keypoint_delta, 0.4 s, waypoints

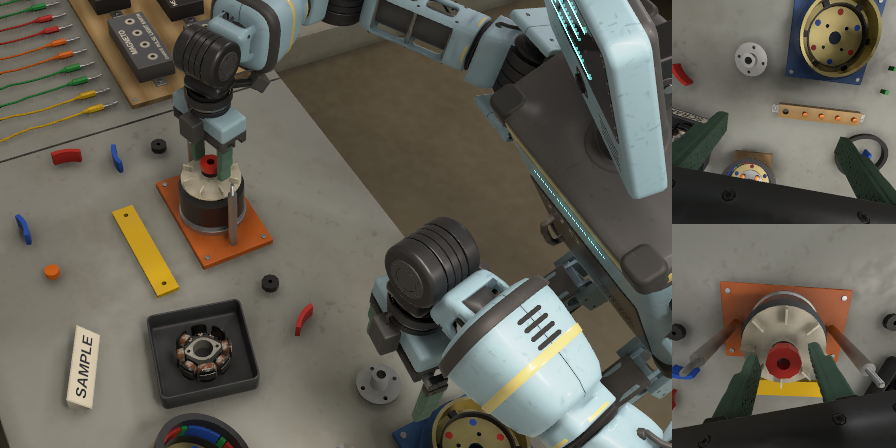R -117 900 868, -1 100 0, 73 1 -68, 49. L 147 812 466, -1 100 0, 41 1 -91, 110. Base. Camera 1029, 7 76 64, 100 -9 0

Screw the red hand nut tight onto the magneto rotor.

R500499500522501459478500541 L500499500
